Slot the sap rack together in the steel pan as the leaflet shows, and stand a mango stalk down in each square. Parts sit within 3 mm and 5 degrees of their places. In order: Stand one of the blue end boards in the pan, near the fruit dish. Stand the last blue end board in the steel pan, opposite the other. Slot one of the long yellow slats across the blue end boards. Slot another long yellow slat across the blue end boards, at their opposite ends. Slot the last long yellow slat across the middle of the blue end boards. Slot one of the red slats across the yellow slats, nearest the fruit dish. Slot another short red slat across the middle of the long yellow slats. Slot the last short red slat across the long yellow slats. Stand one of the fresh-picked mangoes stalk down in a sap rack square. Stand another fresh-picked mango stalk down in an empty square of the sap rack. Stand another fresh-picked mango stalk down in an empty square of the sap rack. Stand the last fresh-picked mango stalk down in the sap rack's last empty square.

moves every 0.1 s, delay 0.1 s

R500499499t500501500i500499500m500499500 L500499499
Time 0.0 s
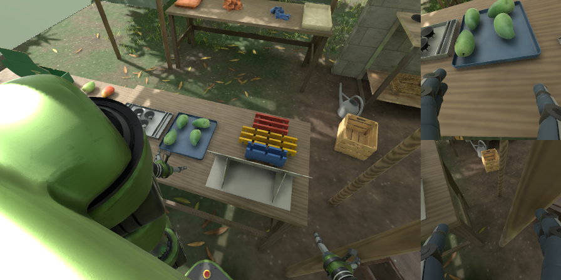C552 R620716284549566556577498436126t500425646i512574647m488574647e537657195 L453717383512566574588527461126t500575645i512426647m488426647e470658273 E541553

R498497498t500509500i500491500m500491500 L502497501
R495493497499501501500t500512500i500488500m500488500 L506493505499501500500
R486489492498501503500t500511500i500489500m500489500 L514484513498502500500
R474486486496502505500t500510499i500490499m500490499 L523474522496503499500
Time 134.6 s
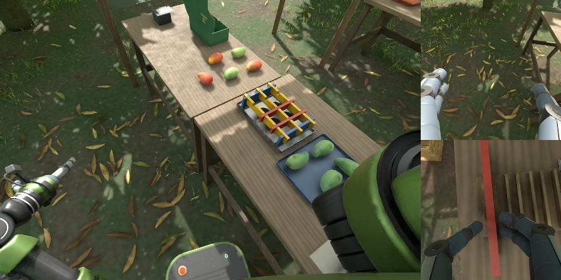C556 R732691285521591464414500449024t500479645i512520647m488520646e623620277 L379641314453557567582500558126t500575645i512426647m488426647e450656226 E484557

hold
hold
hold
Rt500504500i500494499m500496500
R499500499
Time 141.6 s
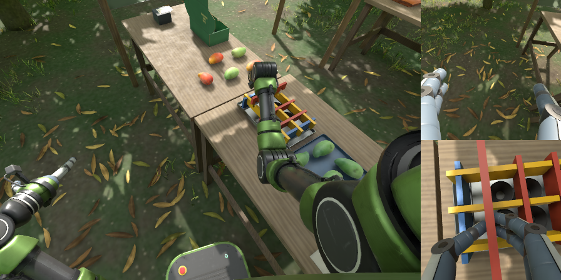C557 R565671425541590517548494413006t500488644i512511646m488511646e551638315 L379641313453557567582500558126t500575645i512426647m488426647e451656225 E484557

R500519499
R500518499
R500517499
R500515499
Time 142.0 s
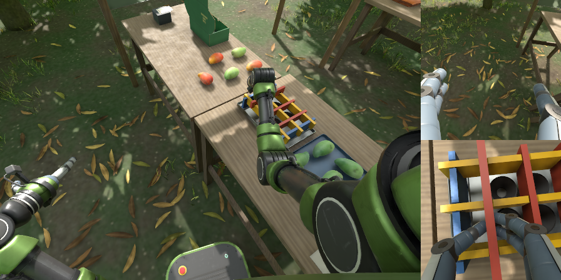C557 R565677425541590517548494413005t500488644i512511646m488511646e551638314 L379641313453557567582500558126t500575645i512426647m488426647e451656225 E484557

R500513499
R500511499
R500509499
hold
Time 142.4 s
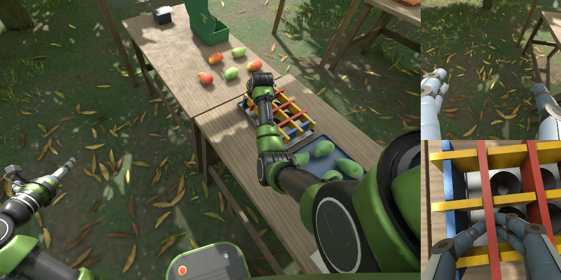C557 R565682425541590517548494413006t500488644i512511646m488511646e551639314 L379641313453557567582500558126t500575645i512426647m488426647e451656225 E484557

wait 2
Rt500515494i500484493m500486494
R500499499t500505498i500494498m500495498
Rt500499500i500501500m500501500
R500497499t500498500i500502500m500502500
R500493499t500497500i500503500m500503500
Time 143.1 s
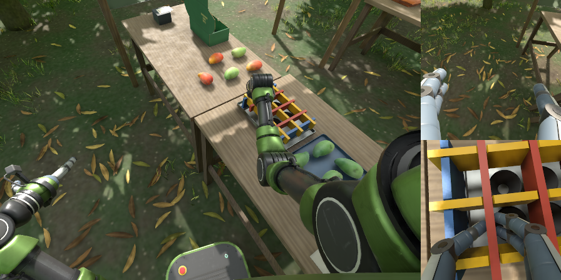C557 R565683425541590517548494413008t500487644i512512647m488512646e551639314 L379641313453557567582500558126t500575645i512426647m488426647e451656225 E484557

R500488499t500496500i500504500m500504500
R500481499t500487500i500513499m500512500
R500477498500499501500t500479501i500520500m500520500
R501478496498498503500t500477501i500524500m500524500
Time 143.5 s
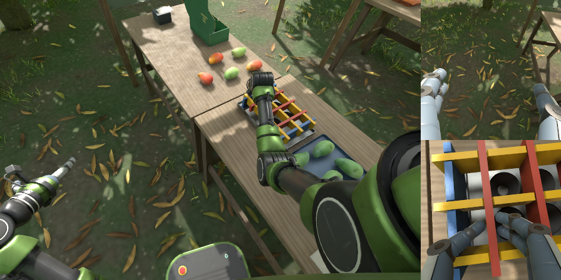C557 R565680425541590517548494413019t500481644i512517647m488518646e551639314 L379641313453557567582500558126t500575645i512426647m488426647e451656225 E484557

R503481493495497506500
R506485488491496510500m500510500
R509486482489495514500
R512484474487494516500
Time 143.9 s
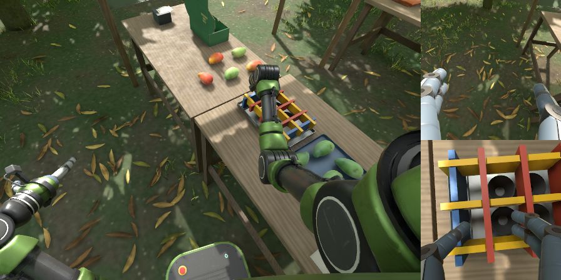C557 R565674424537592515551494414062t500460646i512539647m488539646e553638315 L380641313453557567582500558126t500575645i512426647m488426647e451656225 E484557

R514482468487494516500t500499500
R513483470487494515500
R510486476488495514500
R506491486491496511500
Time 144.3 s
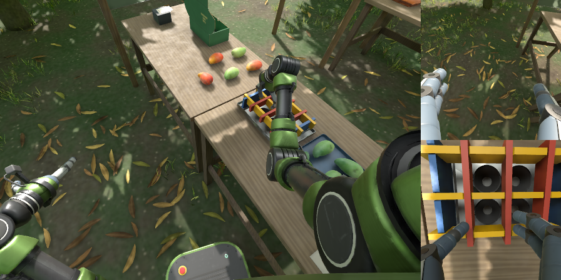C557 R568669415520598504557492419066t500458645i512541647m488541646e559637316 L379641313453557567582500558126t500575645i512426647m488426647e451656225 E484557

R503494492494497507500
hold
hold
R500499499499500501500
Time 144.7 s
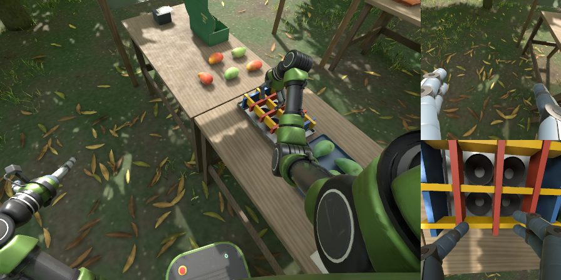C557 R570667410508600494562491422066t500458645i512541647m488541646e562635318 L379641313453557567582500558126t500575645i512426647m488426647e451656225 E484557

hold
hold
hold
R500497499 L500497499
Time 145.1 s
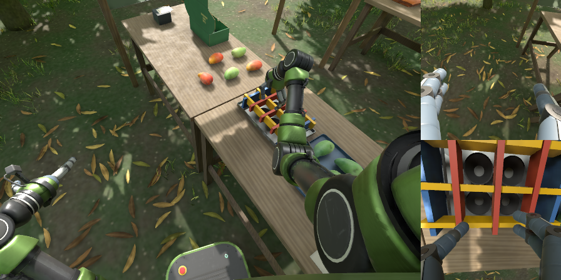C557 R570667410507600493563491423066t500458645i512541647m488541646e562634319 L379641313453557567582500558126t500575645i512426647m488426647e451656225 E484557

R500490499e499491500 L500491499e499491501
R499480499e499482500 L499481499e499482501
R499472499e499474501 L499473499e499474501
R500469498e500471501 L500469498e498472501
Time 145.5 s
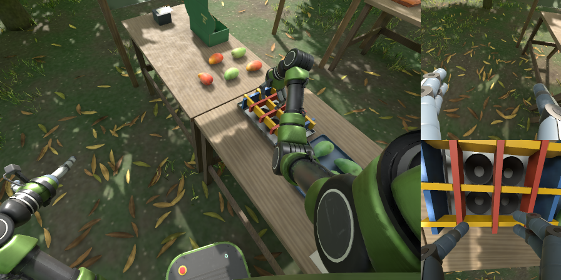C557 R570666410507600493562491422066t500458645i512541647m488541646e562634319 L379640313453557567582500558126t500575645i512426647m488426647e451656225 E484557

R500470498e500472501 L500471498e499472501
R500476499e500474500 L500476499e501474499
R500485499 Le501482499
hold
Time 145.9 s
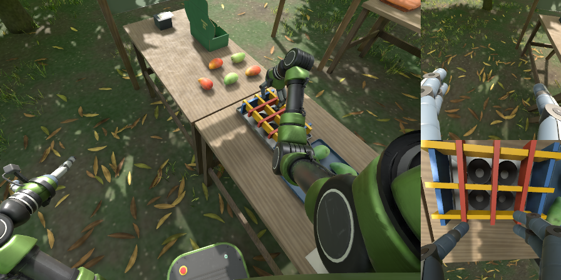C557 R570666410507600494562491422066t500458645i512541647m488541646e562634319 L379640313453557567582500558126t500575645i512426647m488426647e450656226 E484557

hold
R500499499
hold
hold
B500501495
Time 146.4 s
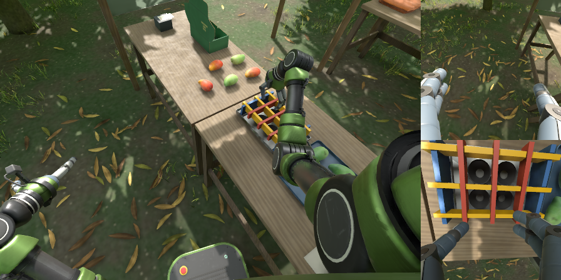C557 R570667410507600493562491423066t500458645i512541647m488541646e562634318 L379641313453557567582500558126t500575645i512426647m488426647e451656225 E484557

B499502482
B498505463
L500499498 B497507447
B497509439
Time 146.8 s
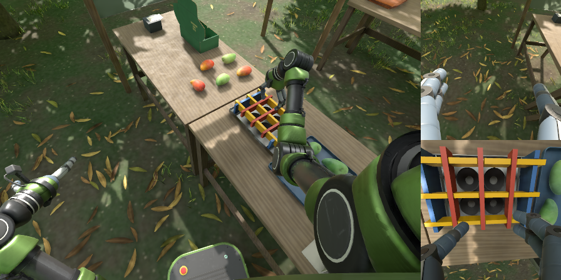C557 R570667410507600493562490423066t500458645i512541647m488541646e563634318 L380641313453557567582500558126t500575645i512426647m488426647e451656225 E484557

B497508439
B498507447
B498505462
B499502481
